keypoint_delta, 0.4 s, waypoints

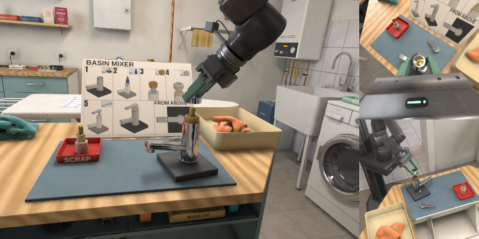R 43 116 606, -54 76 37, 57 1 82, 45. Camera 330, 2 29 96, 100 -6 0

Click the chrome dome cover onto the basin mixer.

R503503501505501508494501492
